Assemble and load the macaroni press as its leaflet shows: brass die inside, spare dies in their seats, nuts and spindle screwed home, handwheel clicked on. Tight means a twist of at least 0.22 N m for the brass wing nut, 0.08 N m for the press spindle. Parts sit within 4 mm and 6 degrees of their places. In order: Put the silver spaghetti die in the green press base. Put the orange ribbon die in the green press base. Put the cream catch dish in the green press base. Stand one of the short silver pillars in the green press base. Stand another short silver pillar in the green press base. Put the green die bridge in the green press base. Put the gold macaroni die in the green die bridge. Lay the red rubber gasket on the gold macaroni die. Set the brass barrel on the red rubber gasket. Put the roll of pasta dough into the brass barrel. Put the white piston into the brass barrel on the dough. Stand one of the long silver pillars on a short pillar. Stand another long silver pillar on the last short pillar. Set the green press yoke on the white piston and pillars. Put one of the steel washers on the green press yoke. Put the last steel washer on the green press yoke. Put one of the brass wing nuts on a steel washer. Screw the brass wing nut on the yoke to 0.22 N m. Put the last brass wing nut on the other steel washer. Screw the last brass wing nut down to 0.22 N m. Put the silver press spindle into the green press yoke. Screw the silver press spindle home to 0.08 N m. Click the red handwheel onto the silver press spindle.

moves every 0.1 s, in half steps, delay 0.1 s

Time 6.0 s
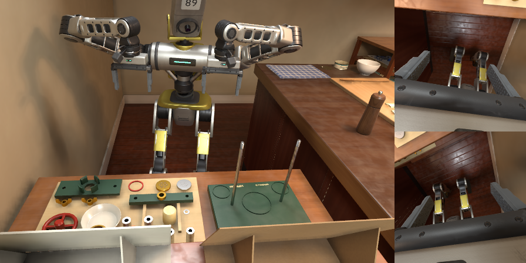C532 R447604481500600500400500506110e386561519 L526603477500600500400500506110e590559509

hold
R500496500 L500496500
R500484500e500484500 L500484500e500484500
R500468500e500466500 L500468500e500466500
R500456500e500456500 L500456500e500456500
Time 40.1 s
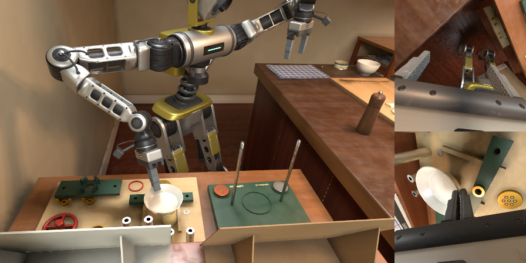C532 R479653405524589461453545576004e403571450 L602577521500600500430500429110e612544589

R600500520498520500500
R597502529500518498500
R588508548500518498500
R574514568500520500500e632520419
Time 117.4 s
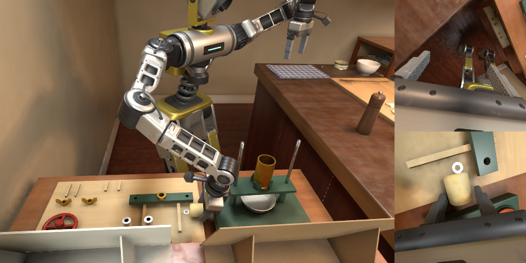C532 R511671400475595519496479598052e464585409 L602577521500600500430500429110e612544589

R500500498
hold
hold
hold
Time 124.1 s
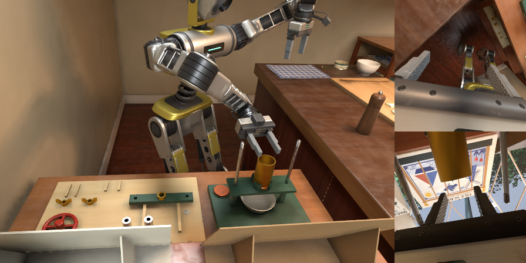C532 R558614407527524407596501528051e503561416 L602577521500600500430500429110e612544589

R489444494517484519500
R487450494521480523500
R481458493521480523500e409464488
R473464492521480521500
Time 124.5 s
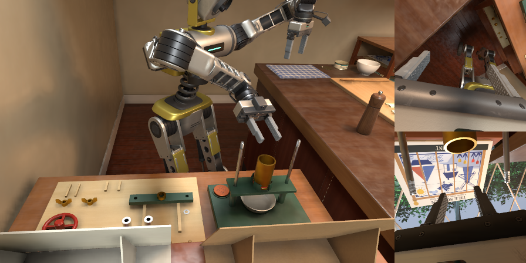C532 R556603406534542416590510541051e489547414 L602577521500600500430500429110e612544589

R465474491521480523500
R461480492521478523500
R455488491521478521500
R449494488521478521500
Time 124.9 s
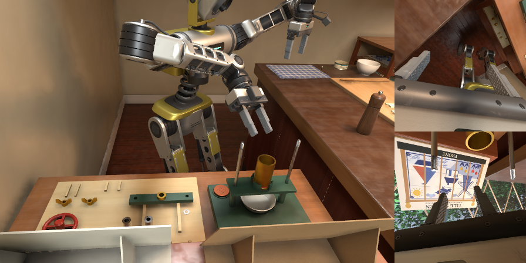C532 R548597404538560430580517557051e467543413 L602577521500600500430500428110e612544589

R445498487521478523500
R441500487521480523500
R441502487521480523500
R443504489521478523500
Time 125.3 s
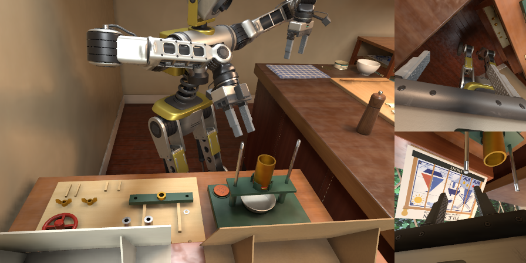C532 R535597402536577447567519572051e447548415 L602577521500600500430500428110e612544589

R443506489519478523500
R441508489519478523500
R439508487517478523500
R438512484515478521500
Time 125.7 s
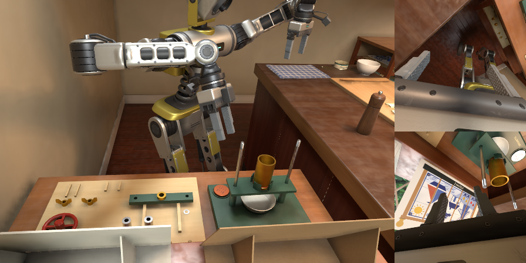C532 R522598399529589465550517585051e435555418 L602577521500600500430500428110e612544589

R428518481509474520500
R415524475501472520497
R408530469497470520500
R408536469497468520500
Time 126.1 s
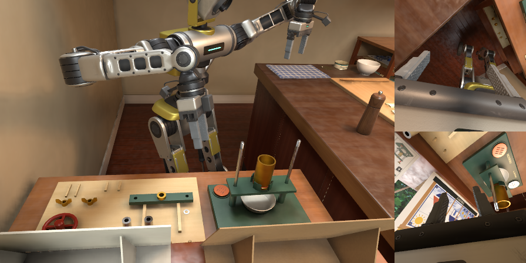C532 R505603395522594474530519594048e426564423 L602577521500600500430500429110e612544589

R408540467499468520500
R406542467499468520500
R406542469497466520500
R408540469497466520497e474546538
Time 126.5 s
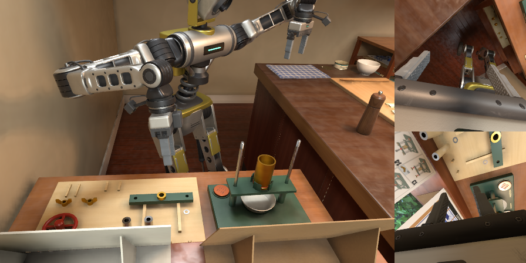C532 R485611388514596478503522597048e416577431 L602577520500600500430500428110e612544589

R408540467499468520500e478540535
R408542467499468520500e481530533
R406542467497468520500e480526535
R408540467497468520500e483520532
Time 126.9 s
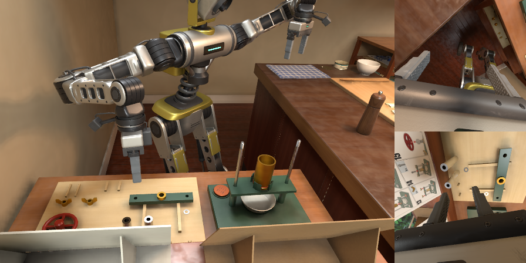C532 R464621381505598479476521595045e411586439 L602577521500600500430500428110e612544589

R408538467497468520500e486512526
R408540467499468520497e488508522
R408540467499466520500e489502521
R408540467497466520500e491502517
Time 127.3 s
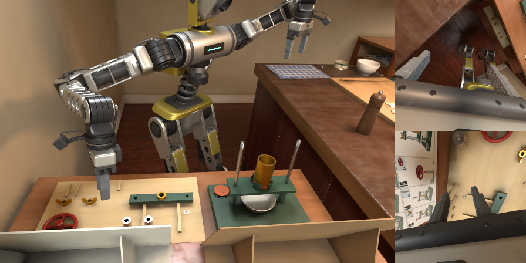C532 R444629374497598478451517585042e408589445 L602577521500600500430500429110e612544589

R408542467497468520500e491502517
R412546468499468520500e495498509
R414552468499470518500e497498506
R416554469498472516500e500502502
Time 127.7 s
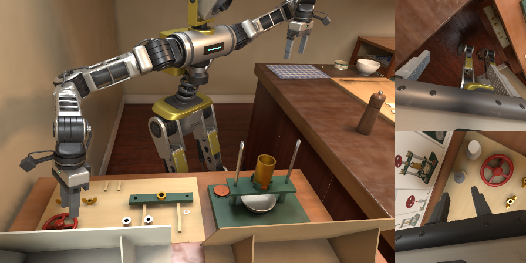C532 R424639367488596476429509570042e406589448 L602577521500600500430500428110e612544589

R417558471498474516500
R425558472498478514500
R443546477498484510500
R462532484497488506500
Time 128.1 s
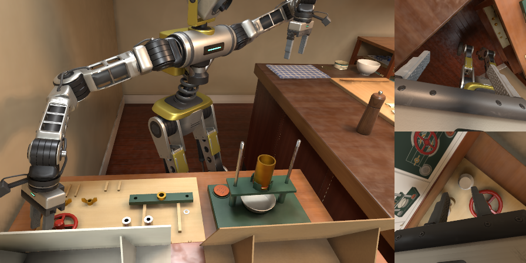C532 R406652361483595473417501556042e407588447 L602577521500600500430500428110e612544589

R483518491497494504500
hold
hold
hold
